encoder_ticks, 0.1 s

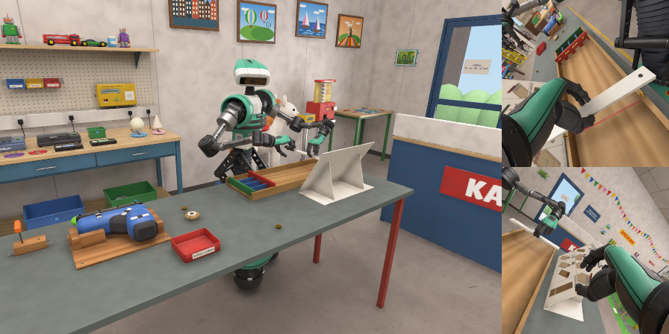R joints -18 54 38 105 123 -71 -62, 402 -368 243, 35 47 -81, 47 66 58, 33, tips 15 23 124, 24 71 125, 6 71 125, -10 40 66, -21 39 60. L joints 56 24 -50 83 90 -95 -72, 443 41 121, 0 -1 -100, 51 86 -1, 25, tips 16 -27 124, 23 -67 125, 6 -67 125, -10 -43 55, -22 -42 51. Torso joints 338. Base. Camera 840 -1867 697, -37 87 -33, 92 40 2
1843,2662,2482,3244,3445,1235,1337,33,15,23,124,24,71,125,6,71,125,-10,40,66,-21,39,60,2681,2324,1474,2992,3069,969,1226,25,16,-27,124,23,-67,125,6,-67,125,-10,-43,55,-22,-42,51,338,0,0,2048

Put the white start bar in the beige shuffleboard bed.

1840,2659,2488,3244,3446,1231,1335,33,15,23,124,23,71,125,6,71,125,-10,40,65,-21,39,59,2681,2324,1473,2997,3068,970,1231,11,17,-40,120,22,-58,123,6,-61,123,-11,-42,56,-22,-42,50,338,4,9,2054
